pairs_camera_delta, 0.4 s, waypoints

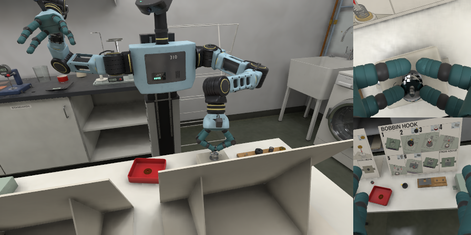R -397 -237 582, 24 83 -51, -97 24 -8, 112, tips 19 -66 131, 19 66 131, -19 66 131, -19 -66 131. L 130 119 635, 1 99 10, -100 0 9, 4, tips 19 11 106, 19 -9 105, -19 -16 109, -19 16 109. Base. Camera 485, -4 -89 -46

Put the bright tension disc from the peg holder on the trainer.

R: position x=+0 y=+0 z=+0 | L: position x=+0 y=+10 z=+6 grip=-1 thumb thumb_x=+0 thumb_y=+0 thumb_z=+0 index index_x=+0 index_y=+0 index_z=+0 middle middle_x=+0 middle_y=+6 middle_z=-4 ring ring_x=+0 ring_y=-7 ring_z=-4 | base forward=+0 left=+0 turn_left=+0.0
